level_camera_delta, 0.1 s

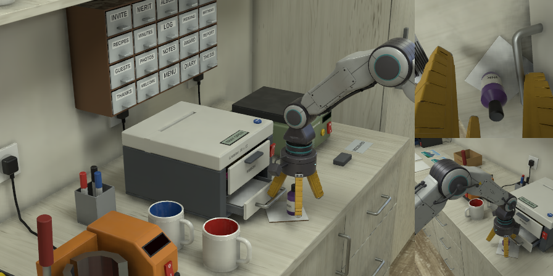R 210 835 1519, -1 100 0, -84 -1 54, 101. Camera 1731, -1 39 92, 100 1 0

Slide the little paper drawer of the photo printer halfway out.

R510500494500500499499
